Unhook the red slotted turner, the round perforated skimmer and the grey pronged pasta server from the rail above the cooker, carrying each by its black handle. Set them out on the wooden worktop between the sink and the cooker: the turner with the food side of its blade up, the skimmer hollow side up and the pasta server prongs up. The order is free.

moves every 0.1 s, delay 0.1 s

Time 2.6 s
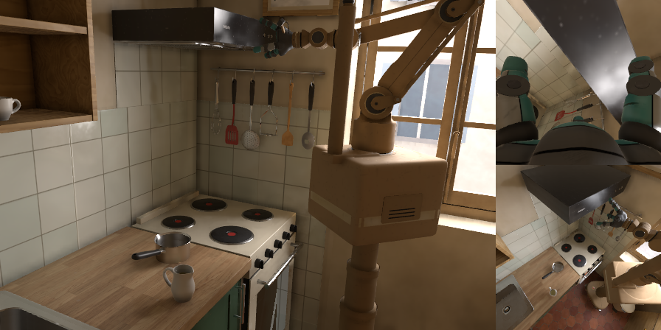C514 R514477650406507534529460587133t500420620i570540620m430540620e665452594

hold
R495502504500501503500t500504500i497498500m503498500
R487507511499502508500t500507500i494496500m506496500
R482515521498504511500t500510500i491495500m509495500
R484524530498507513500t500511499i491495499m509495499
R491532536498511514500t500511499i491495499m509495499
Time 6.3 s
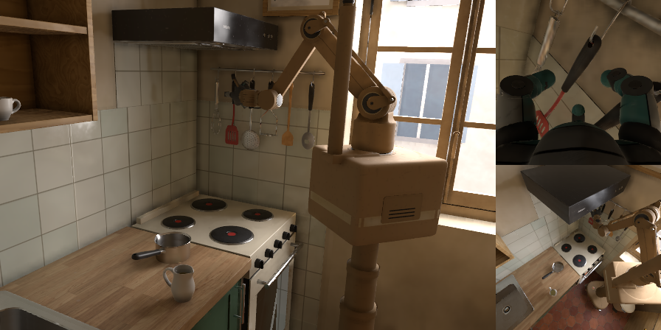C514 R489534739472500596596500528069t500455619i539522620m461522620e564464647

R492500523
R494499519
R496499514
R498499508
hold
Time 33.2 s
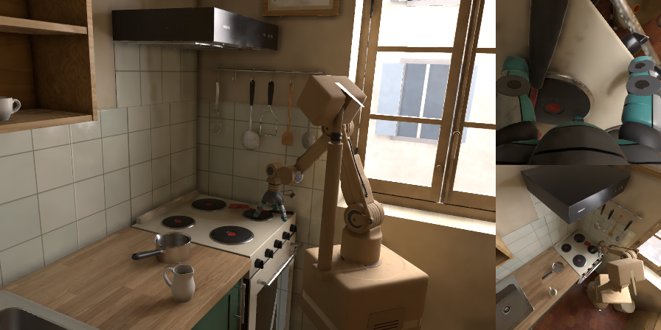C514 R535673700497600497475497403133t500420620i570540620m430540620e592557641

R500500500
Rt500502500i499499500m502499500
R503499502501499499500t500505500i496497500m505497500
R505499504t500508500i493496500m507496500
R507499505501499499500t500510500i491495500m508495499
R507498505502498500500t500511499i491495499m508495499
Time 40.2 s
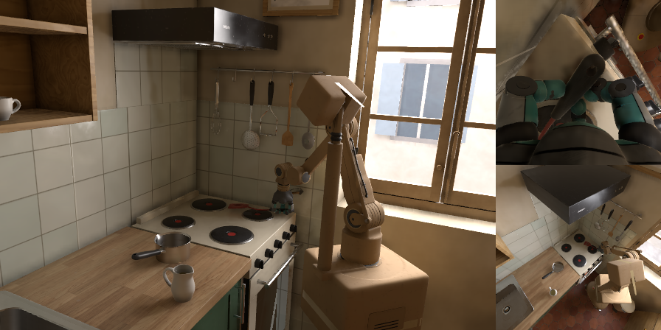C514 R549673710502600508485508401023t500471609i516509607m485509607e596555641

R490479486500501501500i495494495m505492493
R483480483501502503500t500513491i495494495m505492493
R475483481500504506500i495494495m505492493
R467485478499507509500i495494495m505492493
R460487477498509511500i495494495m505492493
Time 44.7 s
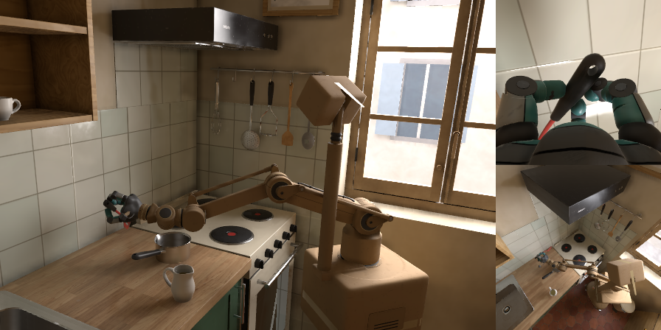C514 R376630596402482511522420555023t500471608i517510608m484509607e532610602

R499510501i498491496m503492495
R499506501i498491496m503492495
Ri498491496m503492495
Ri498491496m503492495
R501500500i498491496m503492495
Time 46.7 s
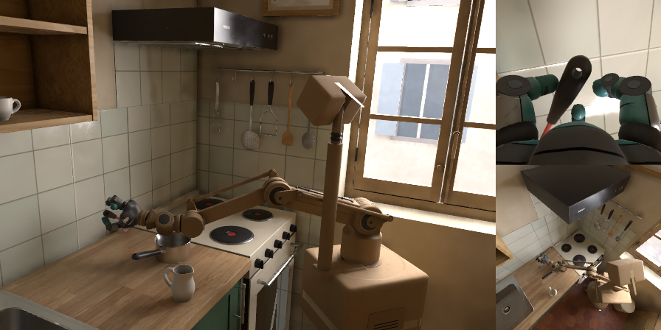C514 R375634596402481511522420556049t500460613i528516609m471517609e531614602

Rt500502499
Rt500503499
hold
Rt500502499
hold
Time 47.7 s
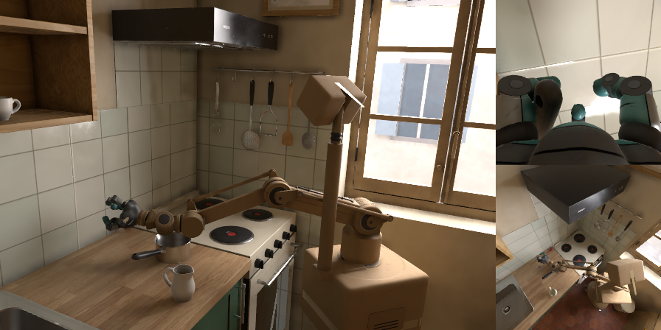C514 R375634596402481511522420555047t500463611i528516609m472516609e531614602

hold
hold
hold
hold
hold
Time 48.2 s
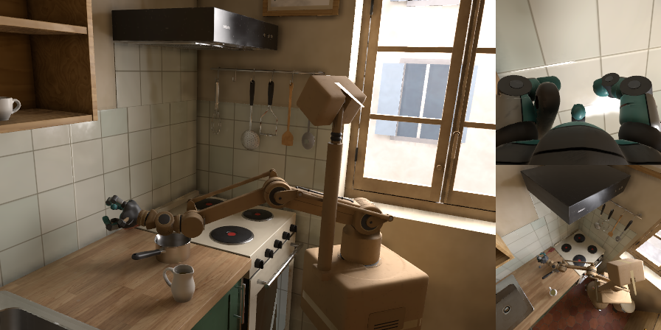C514 R375634596402481511522420555047t500463611i528516609m472516609e531614602

hold
Rt500499501
hold
hold
hold
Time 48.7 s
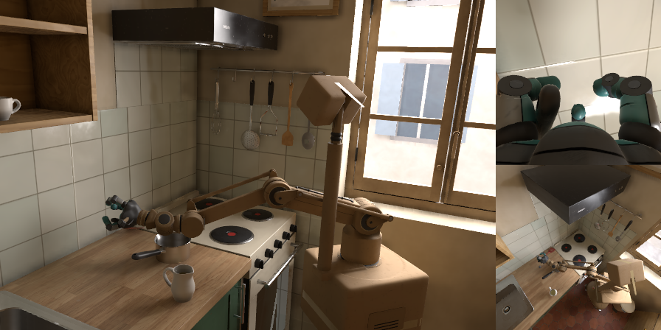C514 R375634596402481511522420555048t500463612i528516609m472516609e531614602

hold
hold
hold
hold
R500502498502498499500t500501499
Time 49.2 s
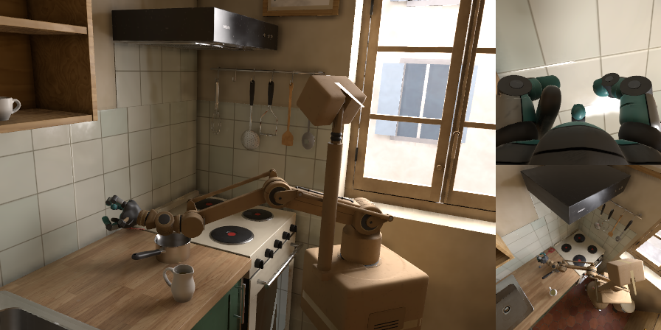C514 R375634596402481511522420555048t500462612i528516609m472516609e531614602

R500504496505496498500
R500507494506495496500
R501508493507494495500
R501509492508494494500
R500509492508494494500
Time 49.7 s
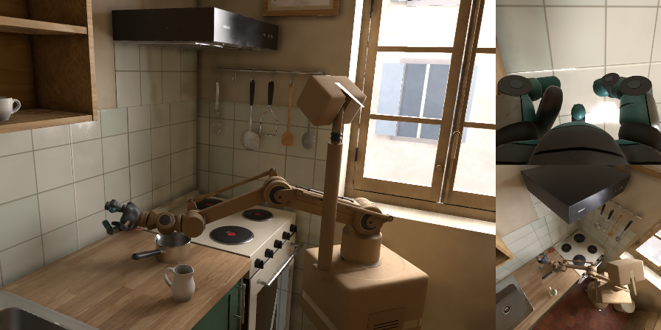C514 R375638593401487502513414549047t500463611i528516609m472516609e531614602

R500509492508494494500
R500509493508495494500t500499500
R501509493508495493500
R500510493508495493500
R500510493508496492500
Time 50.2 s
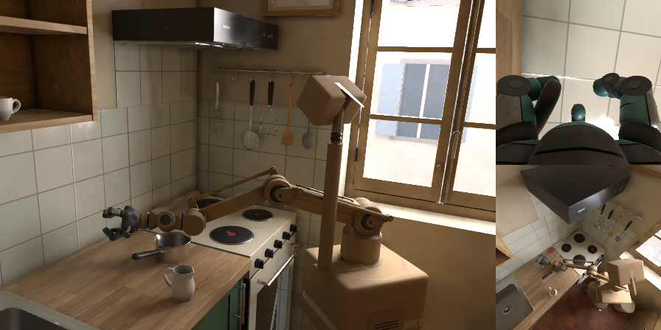C514 R375643589400499492498407537048t500463612i528516609m472516609e532612603

R500510493507497492500t500500501
R500510494507497492500
R500510494508497492500
R500511495508498492500
R500511494508498492500t500501500
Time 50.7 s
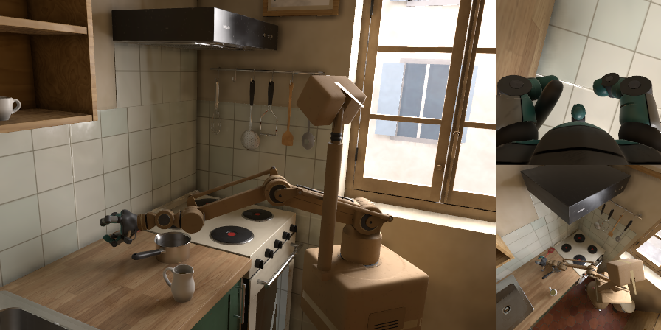C514 R374649586402514487483404523048t500462612i528516609m472516609e532613603

R500510494508498492500
R500510495508499491500
R500511496508499491500
R500510495508499492500t500500499
R500508494506500494500
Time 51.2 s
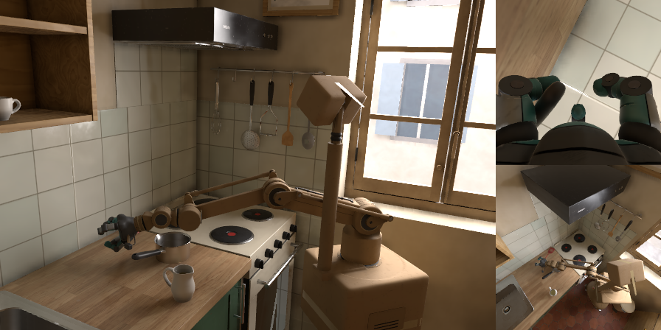C514 R374655584406531488468406510047t500463612i528516609m472516609e531615602

R501505492504500496500
R501503491502500498500
R501500490
R501499490
R501499489
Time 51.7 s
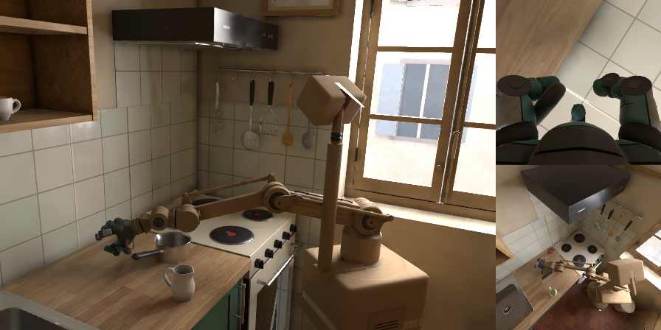C514 R374657579407536489463407505047t500463612i528516609m472516609e530618600

R501499489
R501499489
R501499490
R501500492
hold
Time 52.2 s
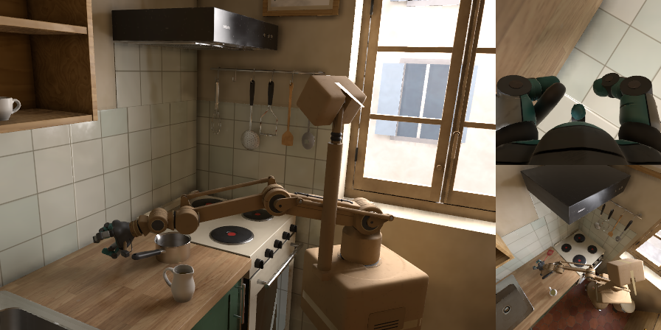C514 R374657574407536489463407505048t500463612i528516609m472516609e530620597

R500499499
hold
Rt500500501
Rt500489503i495497501m505497501
Rt500490506i504502504m497502504
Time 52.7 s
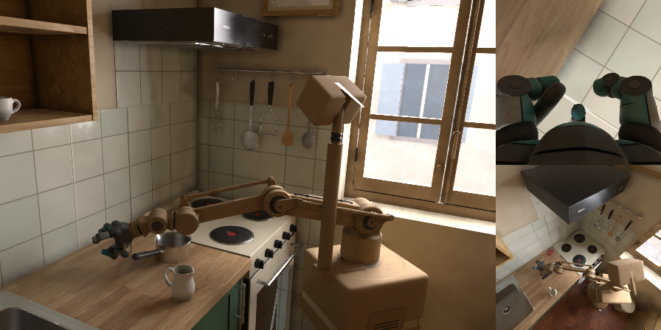C514 R374657573407536489463407505048t500463612i528516610m472516609e530621597

Rt500485505i509505504m491505504
Rt500487504i509505504m491505504
Rt500486503i510506504m490506504
Rt500489503
Rt500493503i506503503m494503503
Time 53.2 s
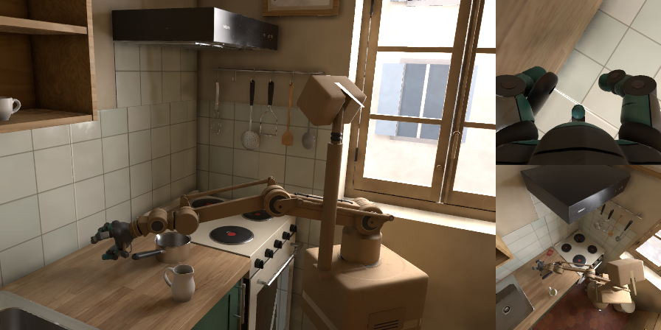C514 R374657573407536489463407505073t500442619i536521615m464521615e530621597

Rt500497503i505503502m496503502
Rt500500503i504502502m496502502
Rt500500503i504502502m496502502
Rt500498502i503502502
Rt500493500i503502502m497502502
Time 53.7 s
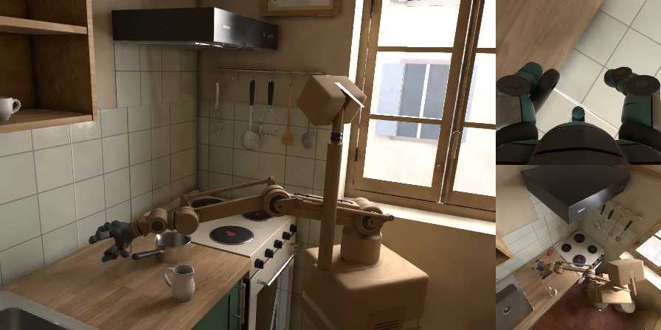C514 R374657573407536489463407505087t500437623i543525618m458524618e530621597

Rt500485497i502501501
Rt500479492m498501501
Rt500478490
Rt500487492
Rt500499498
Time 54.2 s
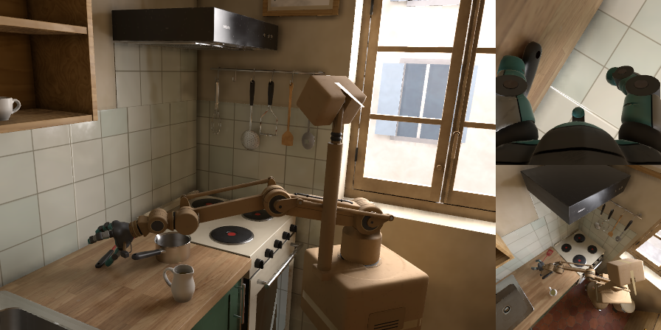C514 R374657573407536489463407505103t500417618i545526620m455526619e530621597

Rt500503500
Rt500512504
Rt500513504i501501500m499501500
Rt500508503i506503502m494503502
Rt500500501i514508503m486508503
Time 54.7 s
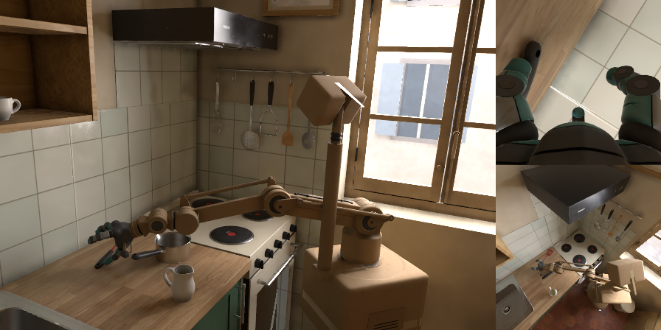C514 R374657573407536489463407505099t500424619i545526620m455526619e530621597

Rt500494500i520511501m479512501
Rt500493499i518510499m481511498
Ri513508497m487507497
hold
hold
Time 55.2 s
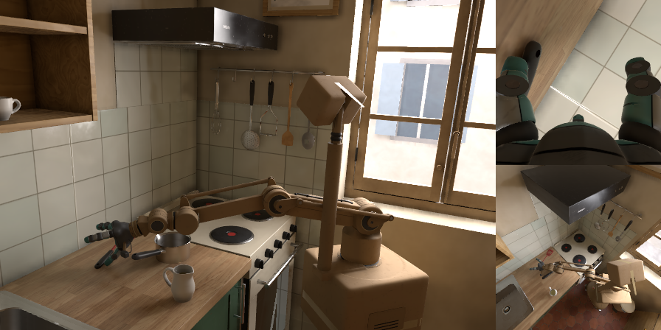C514 R374657573407536489463407505133t500420619i567539621m432539620e530621597

hold
R506487505t500503500i498499500m502499500
R511473512499501501500t500507500i495497500m506497500
R517464524497503502500t500510500i492495500m508495500
R518463534495504502500t500511500i491495499m509495499
R518464541494504503500t500511500i491495499m509495499
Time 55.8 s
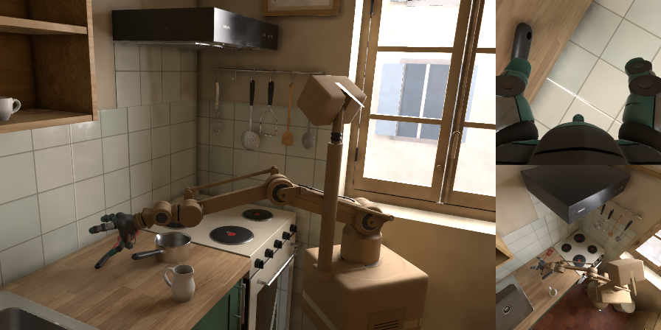C514 R378648578407535490465407507127t500426620i564537620m436537620e534608599

R518467545494504503500t500511500i491495499m509495499
R518469546493505504500t500512500i491495500m510494500
R518471547493506504500t500511500i490494500m510494500
R519472547493506504500t500511500i490494500m511494500
R519473547493506505500t500511500i490494500m511494500
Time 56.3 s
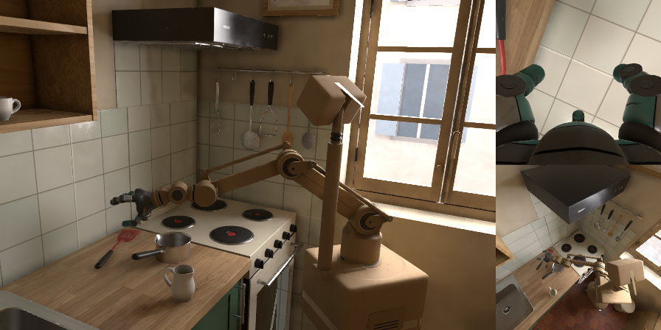C514 R388632600404528495472406521096t500442620i551530620m449529619e544587608

R520474548493507505500t500502500i498499500m501499500
R520475548493507505500t500506499i493496499m507496499
R521475548492507506500t500502500i499499500m501499500
R521475548492507506500t500505500i496498500m504498500
R521475548492508506500t500505499i494496499m506497499
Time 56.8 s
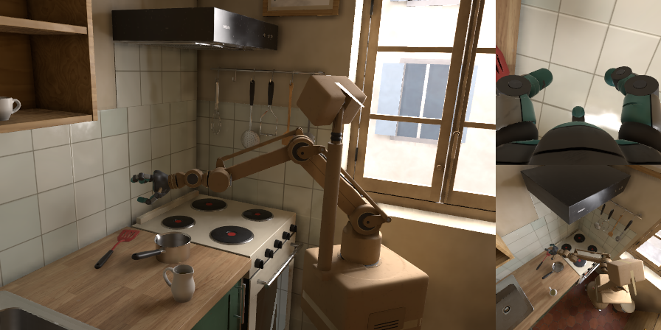C514 R399618625402519503483408535076t500452619i542524619m458524619e554574616

R522475547492508506500t500512497i485491496m515491496
R523475547492509507500t500501500i498499500m501499500
R523475547492509507500t500498501i502501501
R523476547492509507500
R524475547492509508500
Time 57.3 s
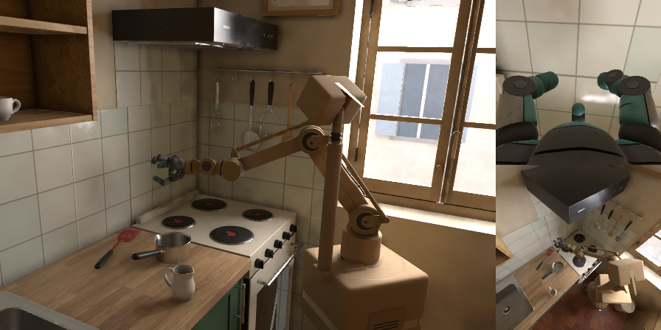C514 R411606649402509515500413549062t500458619i536521619m464521618e564566621

R525475546492509508500
R526475546492509508500
R527475546492510508500
R528474545491510509500
R530473543491510509500
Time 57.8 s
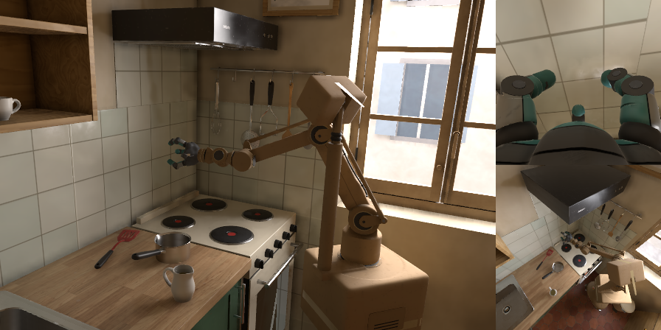C514 R425593672405498530520422560069t500455620i539523620m461522619e574560625

R531473542491511509500
R532473541492511510500
R533473539492511510500
R535471536491511510500
R537470533491512511500
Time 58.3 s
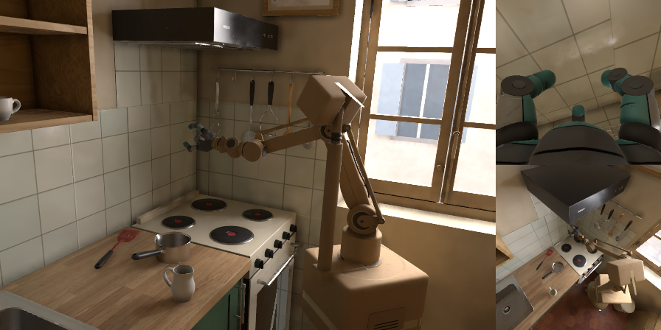C514 R441579693413489548544438565069t500455620i539523620m461523619e584555626

R538470530491512511500
R539470528491512511500
R542469524491513510500
R544468520491513510500
R545468516491513510500
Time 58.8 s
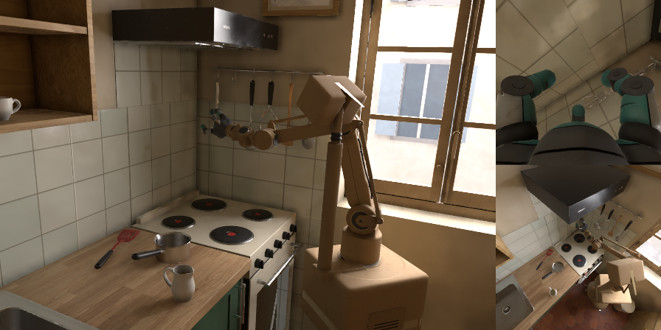C514 R460565706426483565565456563069t500455620i539523620m461523619e596551623

R546468513491513510500
R547469509491514509500
R548469507490514509500
R549470505489514508500
R549471506489514507500
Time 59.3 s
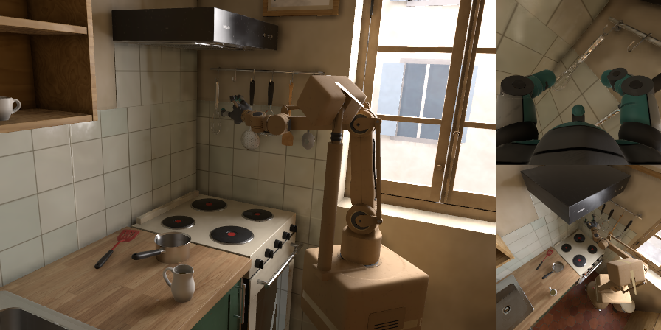C514 R486548713448485584585481549069t500455620i539523620m461523619e610548616

R549472508489514506500
R546474513489514505500
R533481521491511504500
R518488526494507502500
R506495520
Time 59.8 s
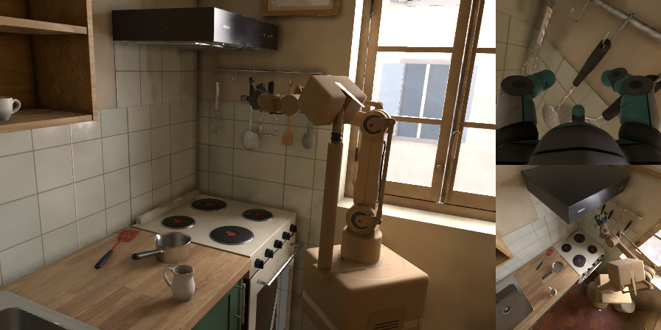C514 R510535719469498595595498531069t500455620i539523620m461523619e619547611

R502498508
hold
hold
hold
hold
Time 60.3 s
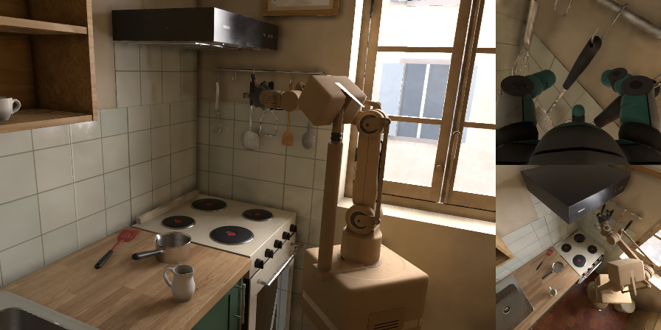C514 R512534724472500596596499528069t500455620i539523620m461523619e617547612

R498500508
R495500517
R492501526
R492500528
R493500526
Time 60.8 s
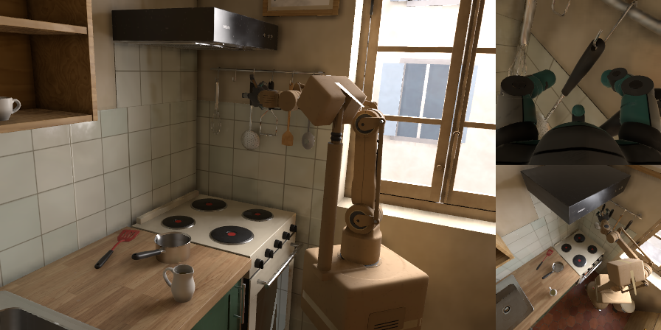C514 R510534730472500596596499528069t500455620i539523620m461523619e613548615

R494500521
R497500512
hold
hold
hold
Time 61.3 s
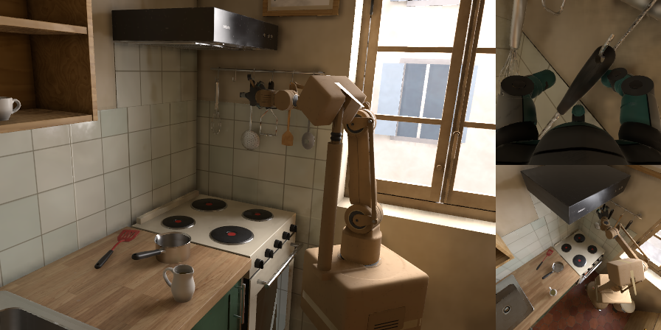C514 R508534739472500596596499528069t500455620i539523620m461523619e608548620

R500500499
R500499498
hold
hold
hold
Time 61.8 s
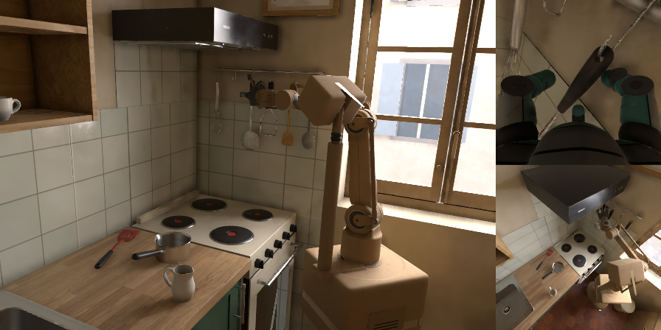C514 R508534738472500596596499528069t500455620i539523620m461523619e608548620

Rt500509500i493496500m507496501
Rt500509503m506496501
Rt500509503i493496500m507496500
Rt500509503i493496500m507496500
Rt500513500
Rt500515497
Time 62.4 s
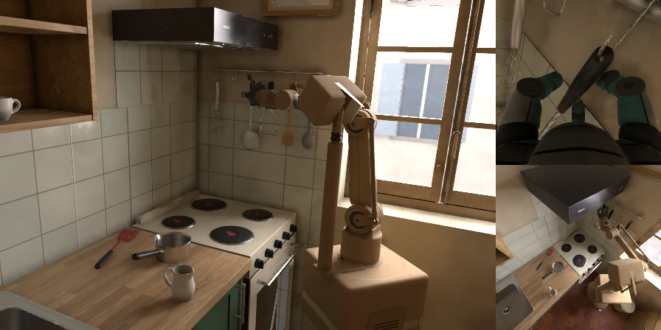C514 R508534738472500596596499528050t500466623i532518620m468518620e608548620

Rt500513497i496498500
Rt500508497i498499499
Rt500508497
Rt500509496i498499499
Rt500510494i497498498m501499499
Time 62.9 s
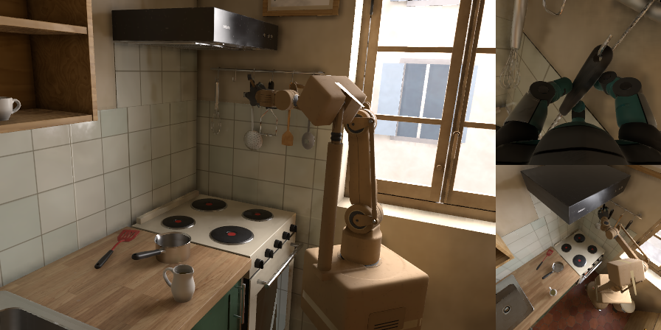C514 R508534738472500596596500528038t500479621i529517620m471517620e608548620

Rt500510494
Rt500511496i496498498m502499498
Rt500509498m503498498
Rt500509498i495497499
Ri494497499m504498499
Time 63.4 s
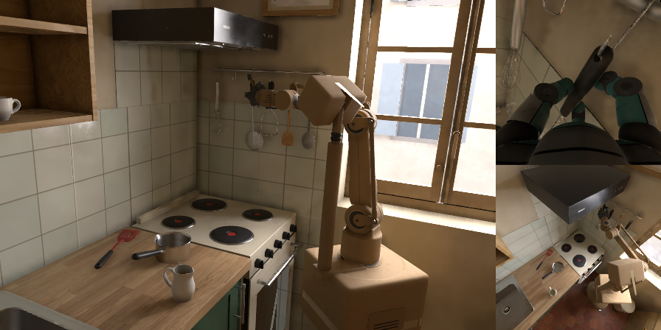C514 R508534738472500596596500528036t500482621i529517619m471517619e608548620

Ri494496499m505497499
Ri493496499m505497500
hold
hold
hold
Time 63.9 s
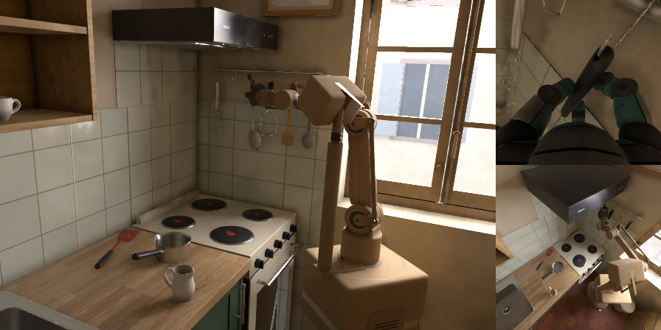C514 R508534738472500596596500528032t500483622i527515620m473516620e608548620

hold
R500500499499497500500
R500499498496495501500
R500498496493493501500
R498497495491492502500
R497496493490493504500
